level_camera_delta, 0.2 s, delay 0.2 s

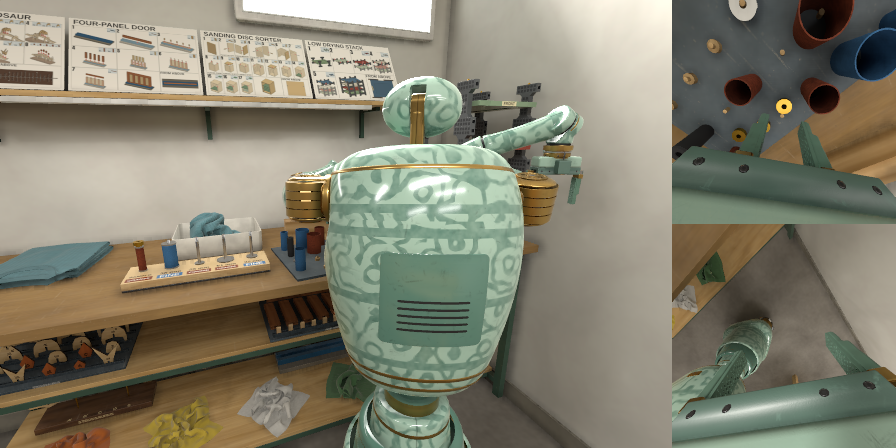R 611 178 915, 0 100 0, 100 0 -7, 110. L -13 340 1314, 0 100 0, -86 0 50, 42. Base. Camera 445, 0 26 97, 100 1 0

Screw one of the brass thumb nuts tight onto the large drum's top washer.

R500500500 L500566501 B500500500
